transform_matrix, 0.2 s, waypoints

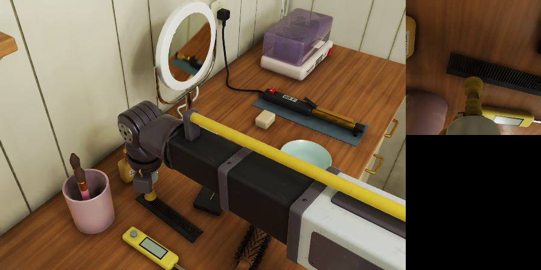R 573 414 29, 0 0 -100, -35 -94 -1, 40. Camera 24 391 653, 75 -12 -65, -16 -99 0
matrix: 0.938 -0.347 0.002 0.573 -0.347 -0.938 0.005 0.414 0.000 -0.005 -1.000 0.029; gripper: 0.040

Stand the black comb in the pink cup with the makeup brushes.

matrix: 0.938 -0.347 0.003 0.577 -0.347 -0.938 0.003 0.412 0.002 -0.004 -1.000 0.030
